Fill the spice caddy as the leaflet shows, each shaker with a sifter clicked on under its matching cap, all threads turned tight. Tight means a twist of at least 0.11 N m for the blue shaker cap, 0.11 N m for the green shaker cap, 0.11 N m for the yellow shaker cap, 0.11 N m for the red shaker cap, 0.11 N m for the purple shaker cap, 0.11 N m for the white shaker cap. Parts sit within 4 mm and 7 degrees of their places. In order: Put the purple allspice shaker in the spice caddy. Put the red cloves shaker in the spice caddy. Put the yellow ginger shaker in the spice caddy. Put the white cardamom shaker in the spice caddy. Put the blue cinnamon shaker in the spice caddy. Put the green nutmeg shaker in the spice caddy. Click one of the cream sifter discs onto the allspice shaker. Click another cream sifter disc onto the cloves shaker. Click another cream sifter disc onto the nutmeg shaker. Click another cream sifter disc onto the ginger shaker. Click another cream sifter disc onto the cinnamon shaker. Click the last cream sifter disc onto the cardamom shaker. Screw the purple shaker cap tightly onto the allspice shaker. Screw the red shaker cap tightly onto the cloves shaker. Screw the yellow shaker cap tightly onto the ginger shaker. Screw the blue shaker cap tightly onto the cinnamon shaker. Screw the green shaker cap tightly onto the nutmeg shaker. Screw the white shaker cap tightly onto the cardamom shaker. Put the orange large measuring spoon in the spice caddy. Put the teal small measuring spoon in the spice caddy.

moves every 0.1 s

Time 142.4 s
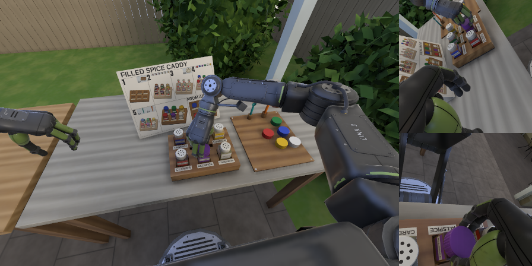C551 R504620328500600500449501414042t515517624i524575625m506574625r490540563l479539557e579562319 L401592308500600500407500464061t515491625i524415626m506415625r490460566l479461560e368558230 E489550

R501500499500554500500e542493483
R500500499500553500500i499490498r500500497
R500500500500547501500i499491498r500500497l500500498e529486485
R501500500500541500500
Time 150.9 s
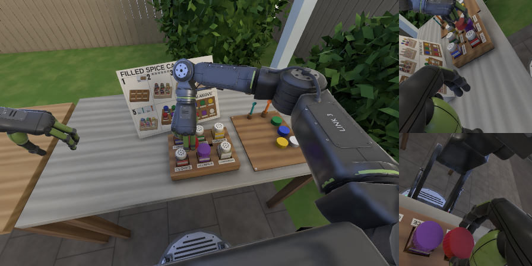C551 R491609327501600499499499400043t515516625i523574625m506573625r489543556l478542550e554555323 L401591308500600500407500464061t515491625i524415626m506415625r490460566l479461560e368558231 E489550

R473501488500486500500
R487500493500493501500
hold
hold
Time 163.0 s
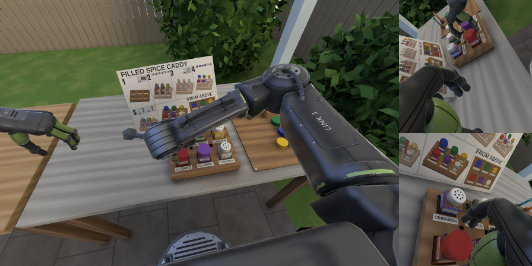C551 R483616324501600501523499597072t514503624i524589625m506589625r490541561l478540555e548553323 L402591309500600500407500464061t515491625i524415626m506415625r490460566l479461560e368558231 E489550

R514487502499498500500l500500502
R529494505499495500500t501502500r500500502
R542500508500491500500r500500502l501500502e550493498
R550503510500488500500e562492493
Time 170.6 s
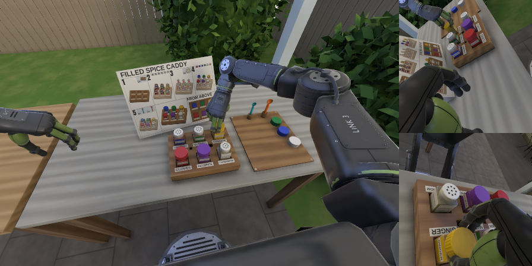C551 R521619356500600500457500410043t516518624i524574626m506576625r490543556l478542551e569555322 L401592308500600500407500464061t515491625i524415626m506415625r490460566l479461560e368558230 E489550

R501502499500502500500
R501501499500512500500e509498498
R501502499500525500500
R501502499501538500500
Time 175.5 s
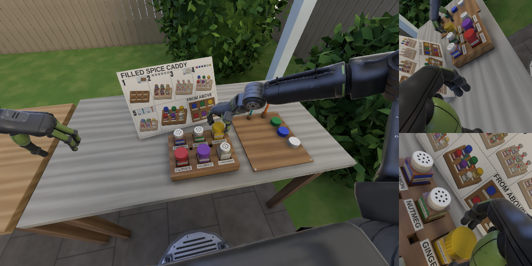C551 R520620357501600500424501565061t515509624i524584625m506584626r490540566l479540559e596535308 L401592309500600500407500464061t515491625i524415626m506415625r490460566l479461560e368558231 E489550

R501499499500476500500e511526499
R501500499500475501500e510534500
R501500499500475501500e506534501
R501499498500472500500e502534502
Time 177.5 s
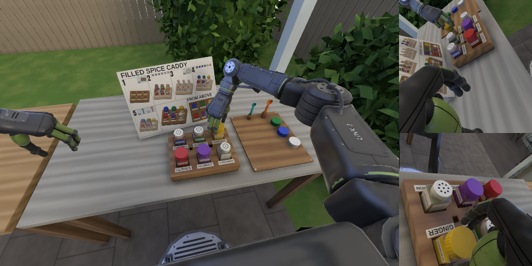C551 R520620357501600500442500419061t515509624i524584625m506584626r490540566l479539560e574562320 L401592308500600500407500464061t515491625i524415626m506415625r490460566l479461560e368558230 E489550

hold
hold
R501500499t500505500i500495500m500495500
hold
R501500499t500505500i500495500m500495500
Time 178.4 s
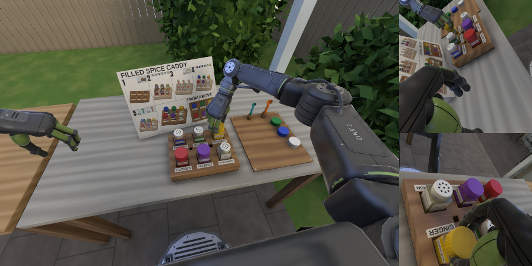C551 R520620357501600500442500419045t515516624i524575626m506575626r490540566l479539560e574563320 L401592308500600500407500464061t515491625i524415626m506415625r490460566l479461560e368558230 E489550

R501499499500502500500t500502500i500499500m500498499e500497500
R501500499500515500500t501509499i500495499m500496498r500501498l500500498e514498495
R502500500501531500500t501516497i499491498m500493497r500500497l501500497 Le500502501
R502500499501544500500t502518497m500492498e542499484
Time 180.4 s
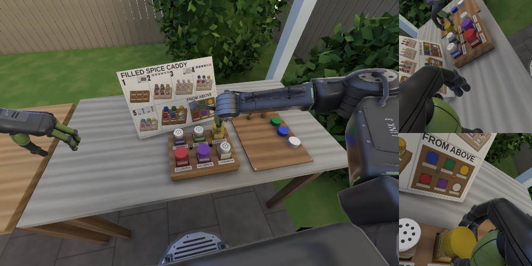C551 R520621358500600500526500597042t513517624i524574625m507574625r490543556l478542551e589551315 L401592309500600500407500464061t515491625i524415626m506415625r490460566l479461560e368559231 E489550

R502499500500551499500 Le500499500
R503499500500541499500
R503499499500528499500t508519497i499494499
R502499499500514500500
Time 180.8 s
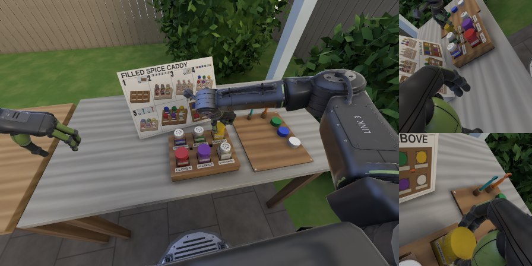C551 R521621357501600500570500572042t508517624i525573625m507573625r490543556l478542551e576554320 L401593309500600500407500464061t515491625i524415626m506415625r490460566l479461560e368559231 E489550

R501499500500505500500t513519497i498493499m499493498
hold
hold
hold
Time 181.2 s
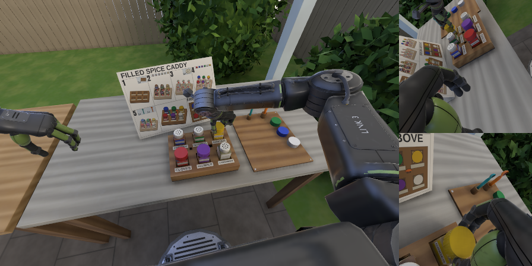C551 R521621357501600500571499570041t511517624i524574626m506573625r490543556l478542551e574555321 L401592309500600500407500464061t515491625i524415626m506415625r490460566l479461560e368559231 E489550

Rt507512499i499495499m500496499
R501499501t501502500i500499500m500499500
R501498501t500498500i500502500m500502500
Rt500496500i500504500m500504500
R501495499t501493500i500509500m500509500r500499501l500499501
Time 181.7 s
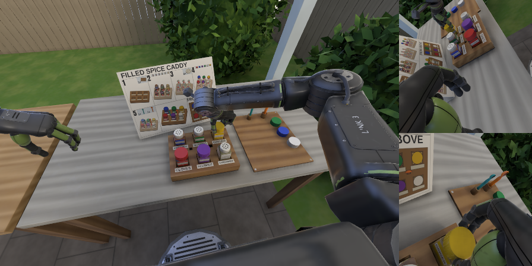C551 R521621358501600500571499570046t510514624i524576626m506574625r490543556l478542551e574555320 L401593309500600500407500464061t515491625i524415626m506415625r490460566l479461560e368559231 E489550

R501491499t503486500i500514500m500515500r500499502
R501486499t504490500m500512500r500498506l501498505e499491500
R504483499t503496500i499506499r500499504l501499504e502487499
R518487501500499500500r500497504
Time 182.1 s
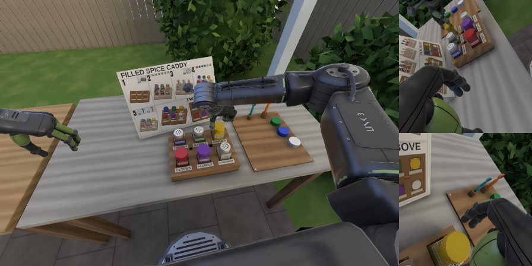C551 R521615357501600500571499570071t514503624i524589626m506588625r490541560l478540555e575551320 L401592308500600500407500464061t515491625i524415626m506415625r490460566l479461560e368558230 E489550

R534495503r500499505l500499505
R546501505500498500500t501501500
R552504505500497500500
R554506505500496500500r500500502e543501477
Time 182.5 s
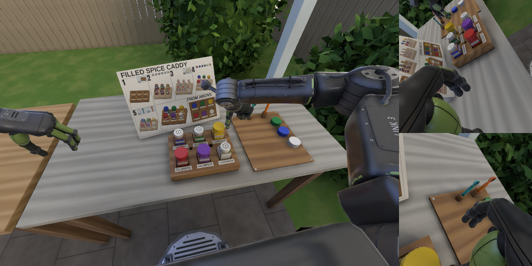C551 R539615360501600500569499572069t515505624i524589625m506589625r490540565l478539559e591550314 L401592308500600500407500464061t515491625i524415626m506415625r490460566l479461560e368558231 E489550

R553506505500496500500r500500501e540500475
R552506506500497500500e538501473
R552507506500497500500e533503473
R553508505500497500500e532505471
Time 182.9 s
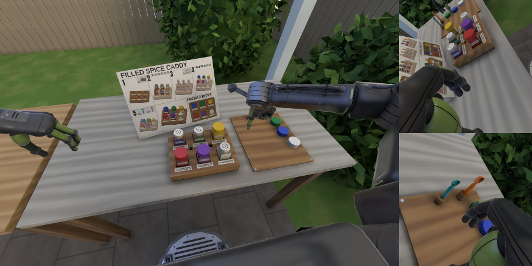C551 R561618363501600500565500576069t515505624i524589625m506589625r490540566l478539560e607551303 L401592309500600500407500464061t515491625i524415626m506415625r490460566l479461560e367559231 E489550

R553509505500497500500e527505472
R553510506501497500500e524505473
R551510506501496500500e521503473
R550511505500496500500
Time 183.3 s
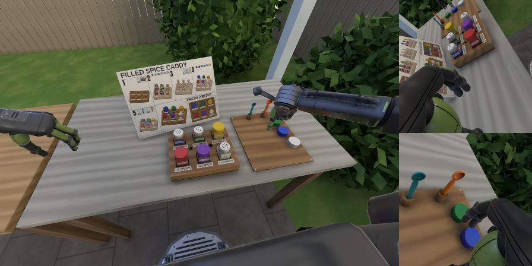C551 R583623366501600500561499579069t515505624i524589625m506589625r490540566l478539560e618553291 L401592309500600500407500464061t515491625i524415626m506415625r490460566l479461560e367559231 E489550

R547513504500497500500
R537514503
R525513502501499500500
R513508501
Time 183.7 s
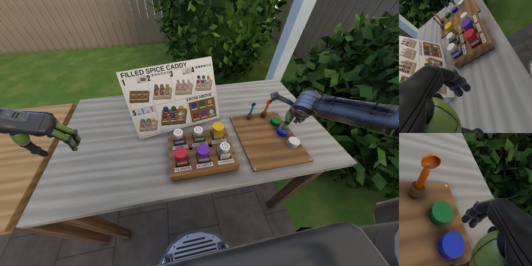C551 R599629368500600500558500581069t515505624i524589625m506589625r490540566l478539560e622555284 L401592309500600500407500464061t515491625i524415626m506415625r490460566l479461560e367559231 E489550

hold
hold
hold
hold
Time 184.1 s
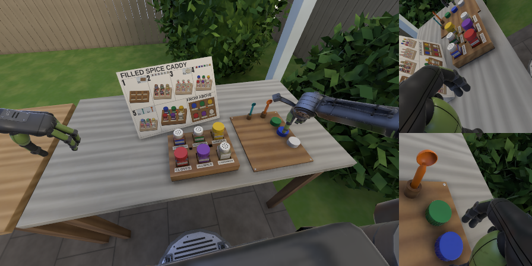C551 R601630368501600501558499581069t515505624i524589625m506589625r490540566l478539560e622555284 L401592309500600500407500464061t515491625i524415626m506415625r490460566l479461560e367559231 E489550

hold
R499499499
hold
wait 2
R499504498t500506500i500493500m500495500
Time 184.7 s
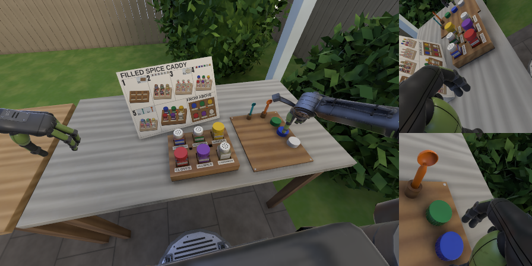C551 R600630368501600501558499581069t515505624i524589625m506589625r490540566l478539560e622555284 L401592309500600500407500464061t515491625i524415626m506415625r490460566l479461560e367559231 E489550

R498511498
R498514499m500495500
R499514500t500505500i500494500m500495500
R500513499t500504500m500495500
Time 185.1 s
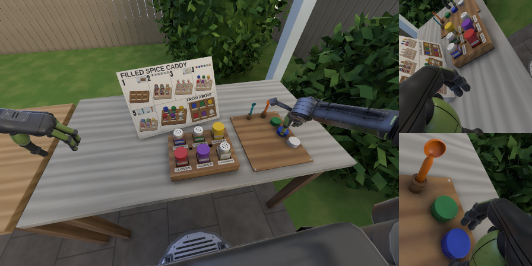C551 R600636368501600500558499581057t515511624i524581625m506583625r490540566l478539560e621557286 L401592309500600500407500464061t515491625i524415626m506415625r490460566l479461560e367559231 E489550

R500510499t500504500i500495500m500495500
R500505498t500504500i500496500m500495500
R500501499t500504500i500495500m500495500
Rt500504500m500495500
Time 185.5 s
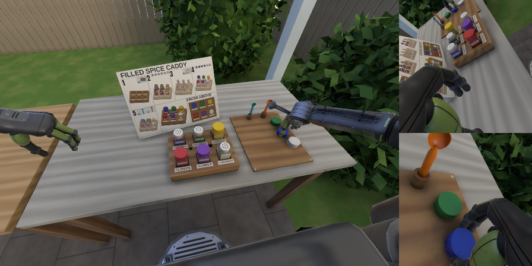C551 R600639368501600501558499581046t515515624i524575625m506577625r490540566l478539560e620558287 L401592309500600500407500464061t515491625i524415626m506415625r490460566l479461560e367559231 E489550

Rt500499500i500496500m500495500
Rt500503500i500501500m500499500
R500497499t500508499i500499500m500498499r500501498l501501498
R499488499t501511499i500499500r500500497l501501497
R497478498500498501500i500496500m500496499
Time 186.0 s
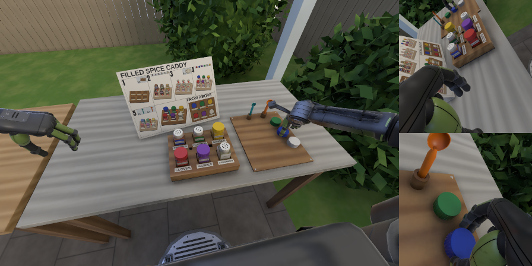C551 R599637368501600501558499581044t515517624i524575625m506576625r490541564l479539558e621557286 L401592309500600500407500464061t515491625i524415626m506415625r490460566l479461560e367559231 E489550

R487471497500488501500t500508499i499495499m500494499r500500497l501500497
R477469495500476500500i499494499r500500497
R468473494500470500500l500500498e507492489
R464478494500469500500t500509499i500496500r500500497l500500498e504493493
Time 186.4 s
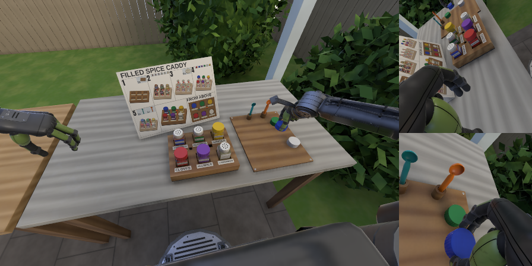C551 R591625366500600501532499595043t515517624i523574625m506575625r490540561l479539555e624555281 L401592309500600500407500464061t515491625i524415626m506415625r490460566l479461560e367559231 E489550

R461482494500469501500e501495497 Le499499500
R459485494500468501500r500501497l500501498e500497500
R458486493500468500500e498497504
R458487492500468500500e496495507
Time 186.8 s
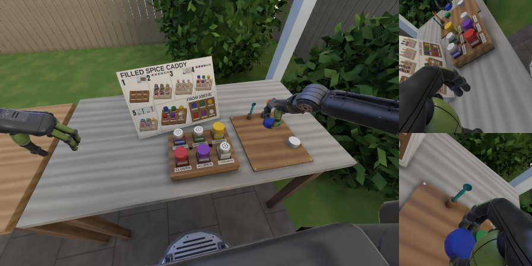C551 R573618364500600501486499599043t515517624i524574626m506575625r490541558l479540553e624553281 L401592309500600500407500464061t515491625i524415626m506415625r490460566l479461560e367558231 E489550

R458490492500468501500r499501498l500501498
R459491493500469501500
R459491494500469500500
R458492493500468500500r500502499
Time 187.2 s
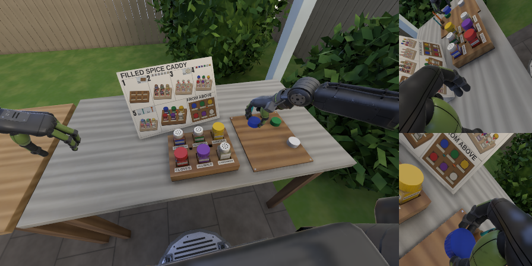C551 R555615361500600500442500582043t515517624i524574626m506575625r490542556l478541551e620551287 L401592309500600500407500464061t515491625i524415626m506415625r490460566l479461560e367558231 E489550

R457493492500468501500
R458494492500468500500
R458493493500468500500e477497527
R458494492500468501500
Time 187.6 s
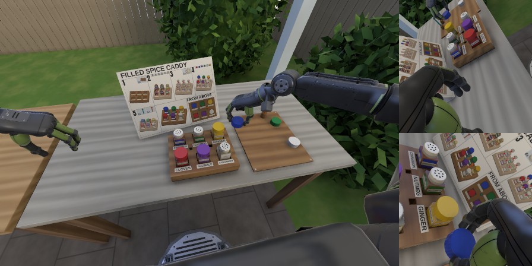C551 R537612358500600500411500546043t515517624i524574626m506575625r490543556l478541551e612550297 L401592309500600500407500464061t515491625i524415626m506415625r490460566l479461560e367558231 E489550

R458494492500469501500
R458495492500469500500
R458496493500468500500
R457496493500468501500e457505529
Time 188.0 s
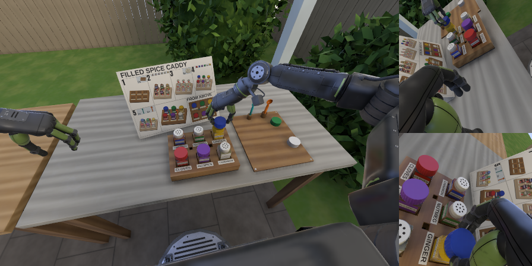C551 R518610355500600500400500501043t515517624i524574626m506575625r490543556l478541551e599552309 L401592309500600500407500464061t515491625i524415626m506415625r490460566l479461560e367558231 E489550

R457496493501469501500
R458496493501469500500
R459498492500468500500
R458497492500468500500e441504517
